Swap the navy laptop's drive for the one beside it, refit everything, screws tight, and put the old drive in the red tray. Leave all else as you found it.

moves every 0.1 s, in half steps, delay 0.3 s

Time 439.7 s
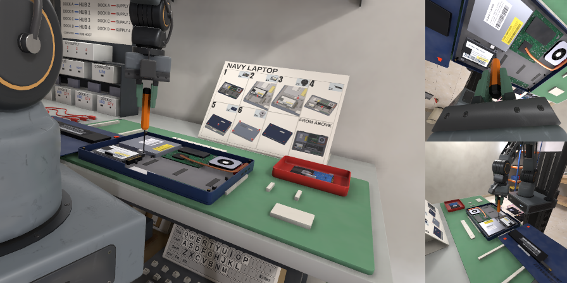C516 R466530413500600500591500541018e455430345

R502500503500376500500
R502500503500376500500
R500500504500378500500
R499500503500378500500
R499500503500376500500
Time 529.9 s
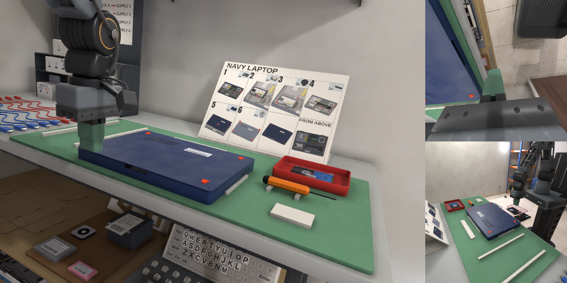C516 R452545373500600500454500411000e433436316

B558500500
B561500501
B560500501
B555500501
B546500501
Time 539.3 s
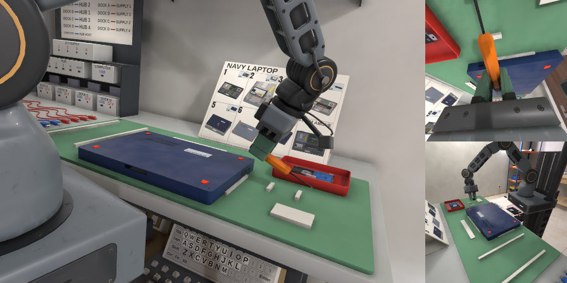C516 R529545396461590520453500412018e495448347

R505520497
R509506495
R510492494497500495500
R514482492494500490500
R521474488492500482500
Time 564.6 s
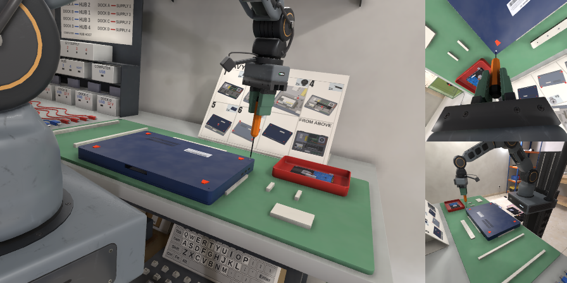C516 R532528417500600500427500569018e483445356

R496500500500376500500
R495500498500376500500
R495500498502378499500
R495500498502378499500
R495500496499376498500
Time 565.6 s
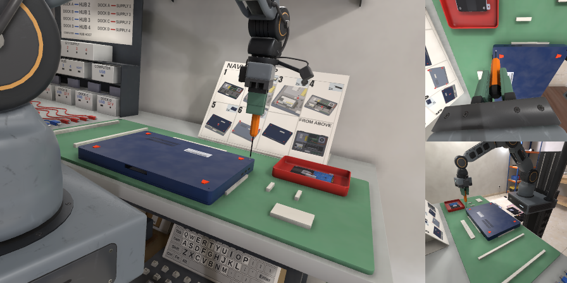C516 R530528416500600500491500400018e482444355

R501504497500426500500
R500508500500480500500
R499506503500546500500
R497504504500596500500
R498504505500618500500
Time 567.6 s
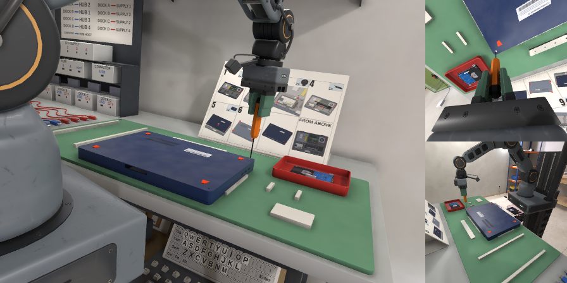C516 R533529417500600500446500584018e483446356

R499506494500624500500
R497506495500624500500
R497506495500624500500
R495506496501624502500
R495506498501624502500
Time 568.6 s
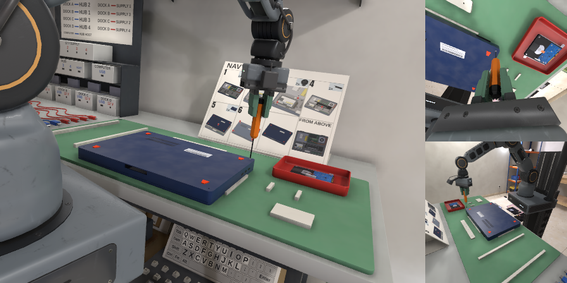C516 R531529415500600500600500490018e482444355

hold
hold
R500500500
R500494500501492502500
R502494499500450500500
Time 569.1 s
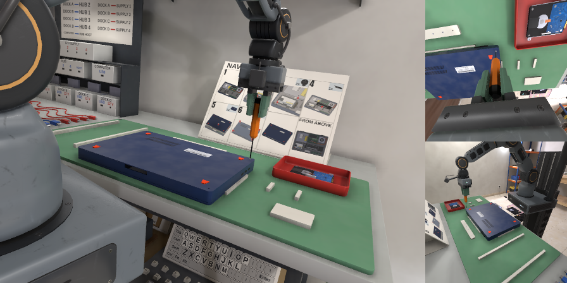C516 R531529415501600500591500458018e482444355

R506494499500404500500
R507498501500382500500
R505500502500378500500
R504500500500376500500
R505500502500376500500
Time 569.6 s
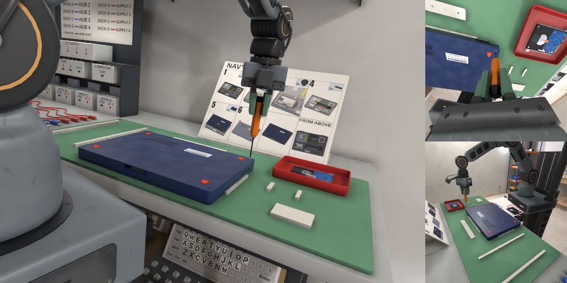C516 R531528415500600500599500514018e482444354

R505500504500378500500
R503500505499378498500
R501500506501376497500
R500500504500376500500
R500500504500378500500
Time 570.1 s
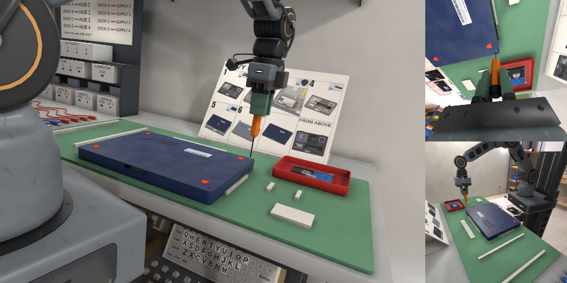C516 R533528415500600500541500591018e483445355

R498500505500378500500
R497498506500376500500
R496498505500376500500
R495500503500376500500
R494500501500378500500
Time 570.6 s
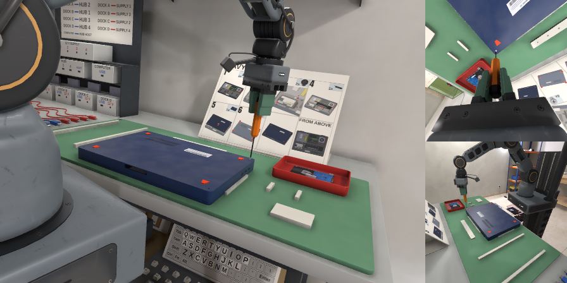C516 R532528417500600500428500569018e483445356

R496500500499378498500
R496500500502376499500
R495500498502376499500
R495500496500378500500
R495500496499378498500
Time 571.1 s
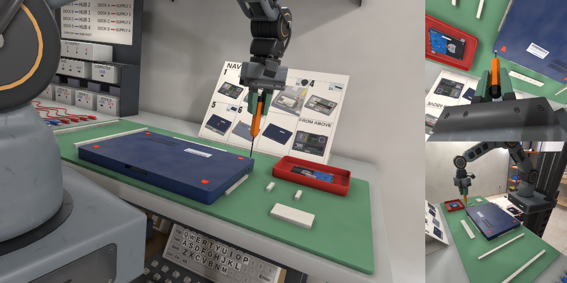C516 R531528417500600500406500465018e483445356

R497500495500376500500
R499498494500376500500
R501500493500378500500
R502500495500378500500
R502500495500384500500
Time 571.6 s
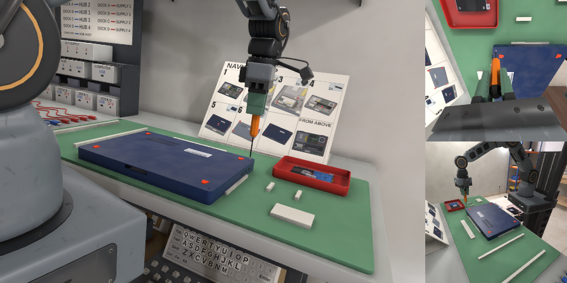C516 R530528416500600500491500400018e482444355

R501504497502426499500
R500508500502480499500
R499506503500546500500
R498504505500594500500
R498504505500618500500
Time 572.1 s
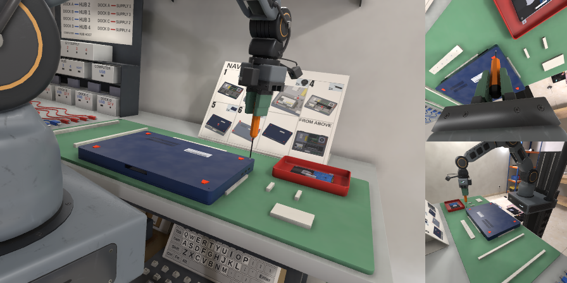C516 R530529415500600500562500421018e482444355

R501506506500624500500
R501506506501624502500
R503506505501624502500
R505506504501624502500
R505506504500624500500
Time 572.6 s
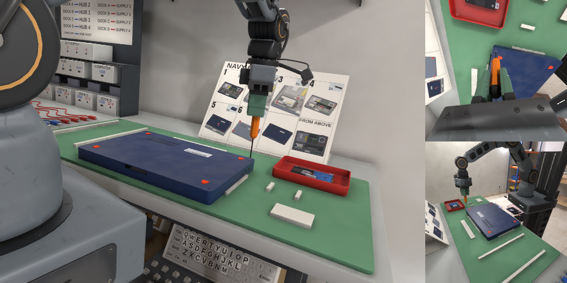C516 R530529417500600500468500405018e482445356

R505506502500624500500
R505506502500624500500
R507506501501624502500
R506506499501624502500
R505506497500626500500
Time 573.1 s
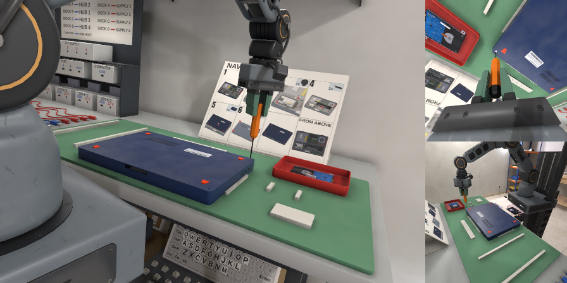C516 R531529417500600500401500487018e483445356

R504506495500624500500
R504506495500624500500
R503506494501624502500
R502506495500624500500
R500506496498624501500
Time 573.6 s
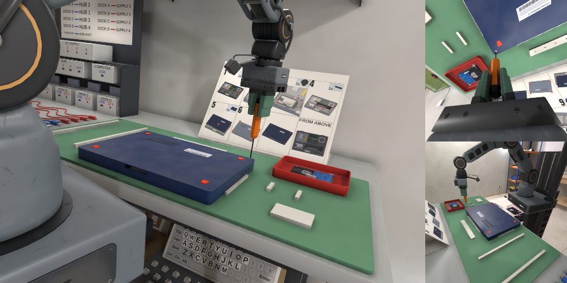C516 R532529417500600500445500584018e483446356

R499506494498624501500
R497506495501624502500
R497506495500626500500
R495506496500626500500
R495506498500624500500
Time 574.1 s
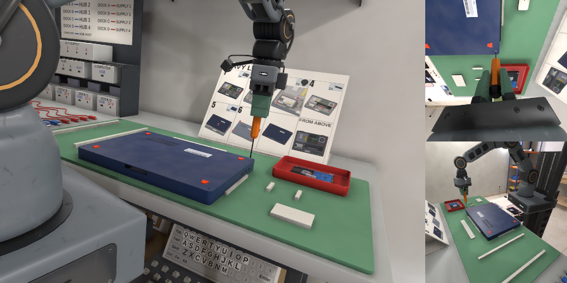C516 R532529415500600500552500586018e483445355

R495506498500624500500
R494506501501624502500
R494506501501616502500
R497506502500574500500
R498506501498530501500
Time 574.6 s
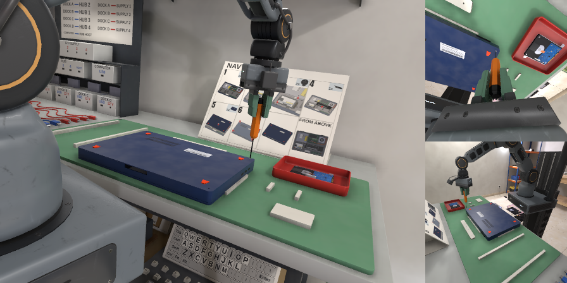C516 R531529415500600500600500490018e482444354

hold
R500506500
R500504500
R500500500
R500494500500492500500
R502494499500454500500
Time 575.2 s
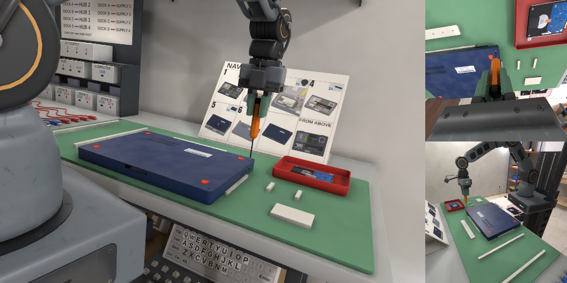C516 R531529415500600500591500458018e482444355

R503496498500412500500
R506498499500390500500
R505498502500386500500
R505500502500386500500
R505502502500386500500
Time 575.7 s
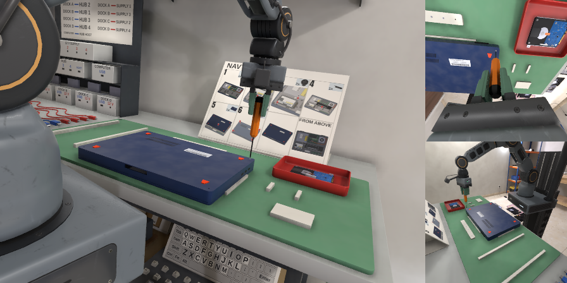C516 R531528415500600500600500499018e482444354

R504500503500388500500
R502500503500388500500
R502500503500386500500
R503500505500386500500
R501498506500386500500
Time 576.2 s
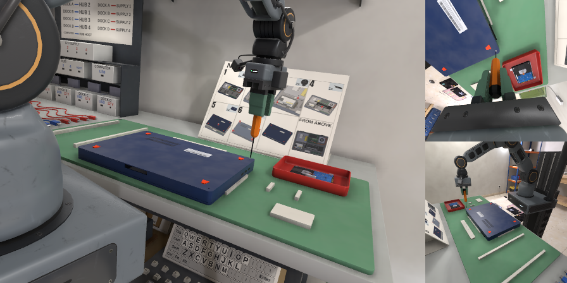C516 R532528415500600500552500585018e483445355

R498500505500386500500
R498500505502386499500
R497500504502386499500
R496498505500386500500
R495498503499386498500
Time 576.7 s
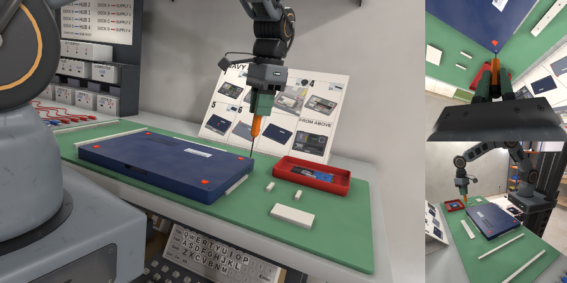C516 R533528417500600500453500588018e483445356

R495500503499388498500
R496500500500388500500
R496500500500386500500
R496500497500386500500
R494500497500386500500
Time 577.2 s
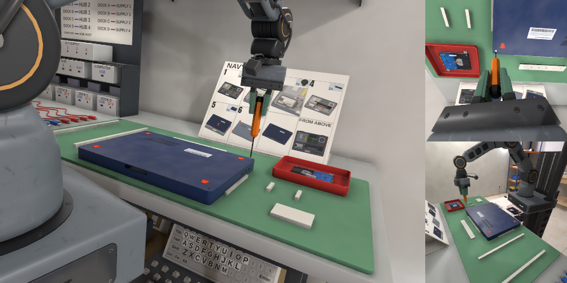C516 R531528417500600500400500504018e483445356

R495500496500386500500
R498500497500386500500
R498500497500394500500
R498504497500434500500
R499508498502474499500
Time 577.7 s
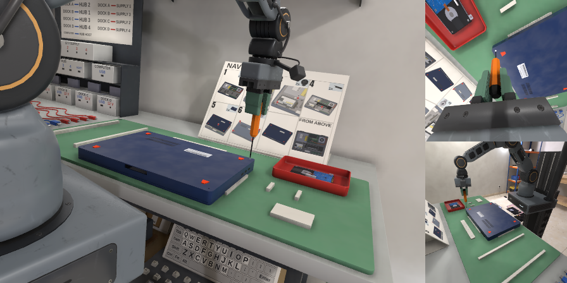C516 R530528417500600500446500416018e482445356

hold
R500502500500500500500
hold
hold
R501504502500550500500
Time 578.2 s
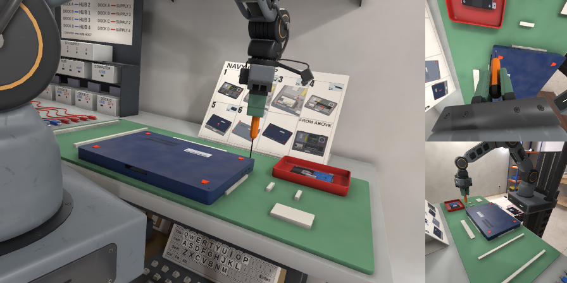C516 R530529416500600500483500401018e482444355

R502506503500600500500
R505508504500622500500
R505508504501624502500
R506508503501624502500
R505508502501626502500
R507508501500626500500
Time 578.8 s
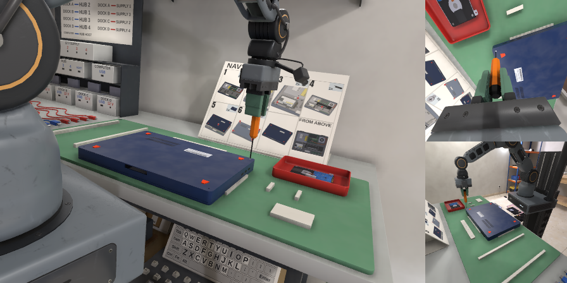C516 R530529417500600500425500433018e482445356

R506508499498620501500
R506508499499600503500
R503508498500578500500
R501508497500568500500
R501508497500564500500
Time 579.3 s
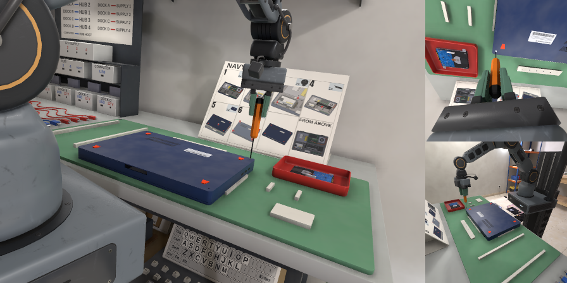C516 R532529417500600500406500535018e483446356

R503508496500564500500
R501508497500564500500
R501508497498564501500
R501500502500482500500
hold
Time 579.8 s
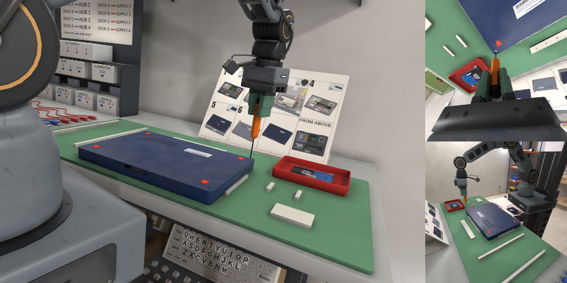C516 R532529417500600501443500582018e483445356

hold
hold
hold
R500494500
R497488504500494500500
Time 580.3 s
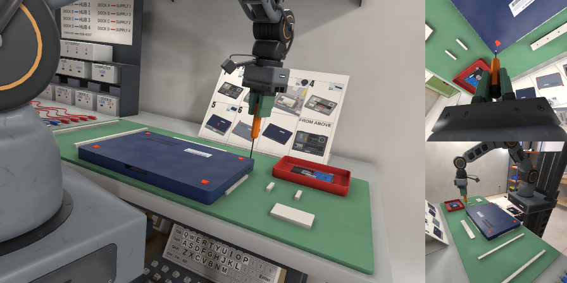C516 R533529417500600500441500581018e483446356

R484480520500460500500
R467476544499424498500
R447484569499406498500
R433494585500402500500
R426500594500402500500
R425502592500402500500
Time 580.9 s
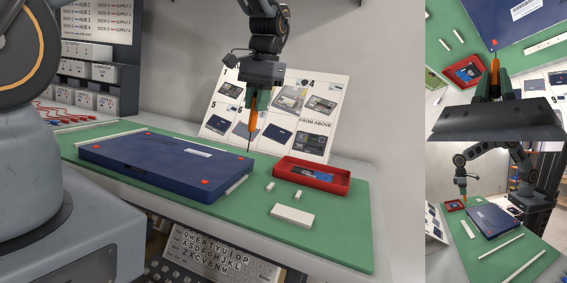C516 R528524423500600500416500554018e481447359

R434512578500402500500
R447524561500402500500
R468532536500404500500
R484532516503410501500
R495520503503442501500
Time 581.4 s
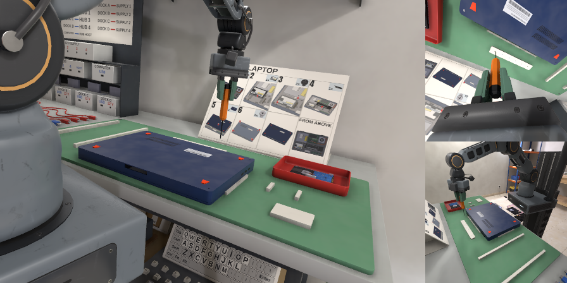C516 R511525444500600499403500476018e476455370

R497506499500478500500
R500500500
R500500500500500500500
hold
hold
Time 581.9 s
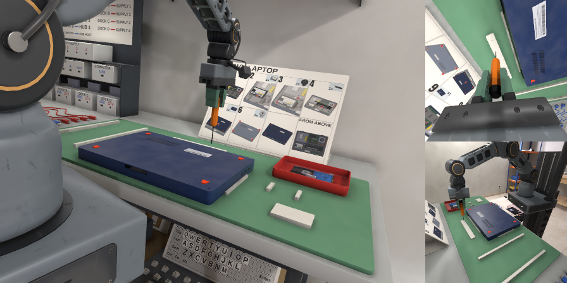C516 R506531449500600500434500425018e474459374

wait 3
R500502500
R500508500
R500510500
R499510498
R499508498
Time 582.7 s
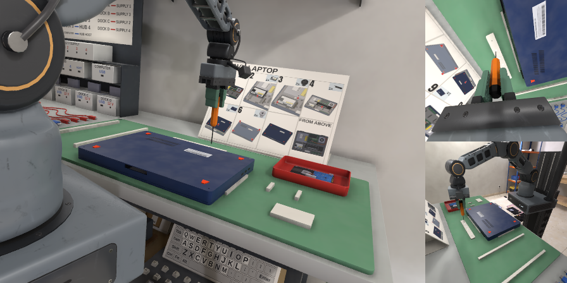C516 R507531449500600500434500425018e474459374

R500506500
hold
R500498500
R500496500
R500494500
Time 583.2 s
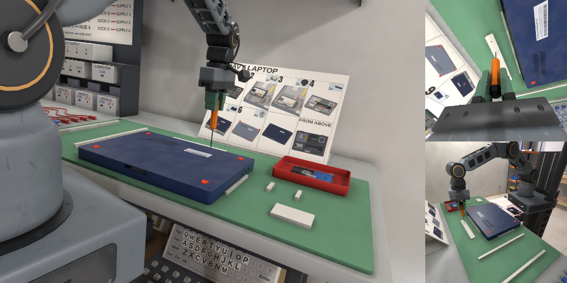C516 R506534449500600500434500425018e475460374

R500492500
R500490500
R500486500
R502484499
R502488499
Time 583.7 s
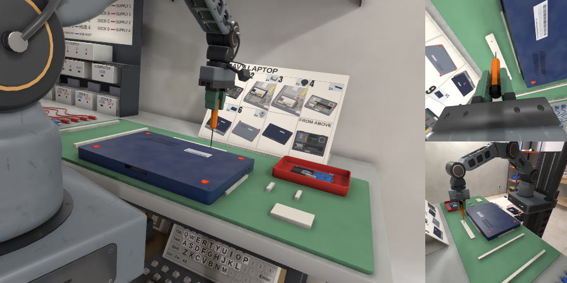C516 R506532449500600500434500425018e474459374

R500494500
hold
hold
R499480482500482500500
R500462459500464500500
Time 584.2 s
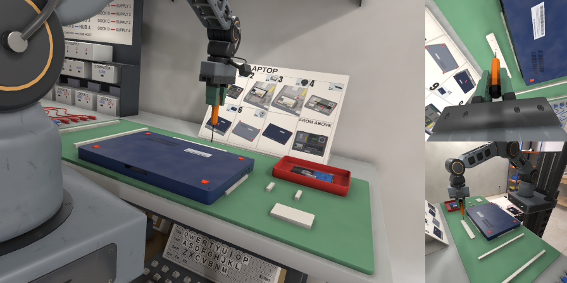C516 R507530449500600500434500425018e474458373

R498464423500456500500
R499484395500456500500
R497496380500456500500
R498496377499456498500
R498496377497456499500
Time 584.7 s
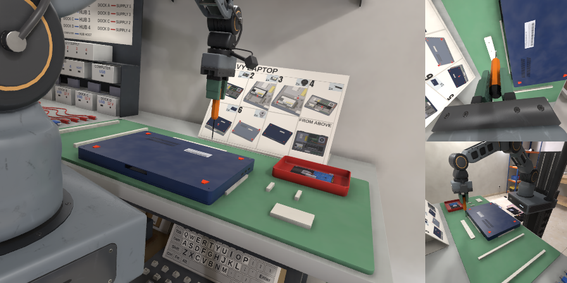C516 R506524438500600500455500411018e472445362

R498498377497458499500
R500498376498458501500
R500498376498456501500
R500498376499456498500
R499498379499456498500
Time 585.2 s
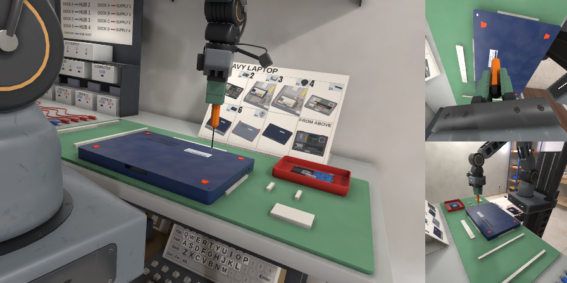C516 R505524406500600501493501400018e466430340

R499496391497456499500
R500500406498456501500
R501508431498456501500
R501516456497460499500
R503512480497474499500
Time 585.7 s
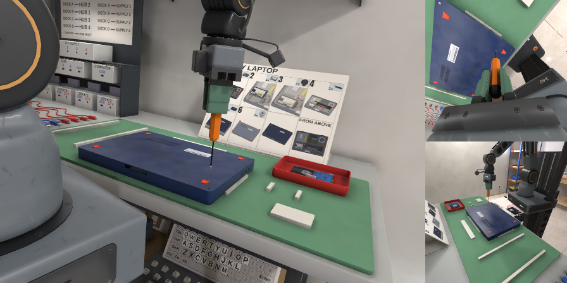C516 R505523375500600501533501405018e458424322

hold
hold
hold
hold
hold
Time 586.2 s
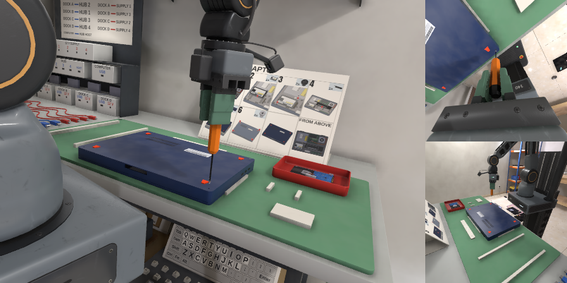C516 R505525367500600500554500416018e457423320

hold
R501504502
R499510503
R499510503
R500508500
R502506499
R500506500
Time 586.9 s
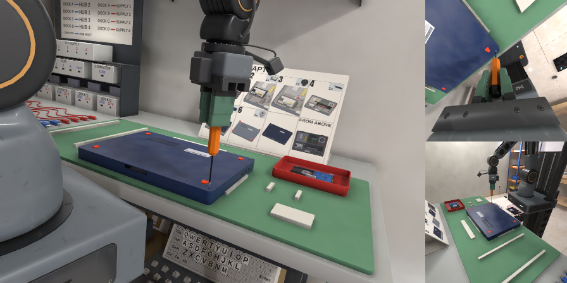C516 R505527367500600500554500416018e458424321

hold
hold
R500502500
hold
hold
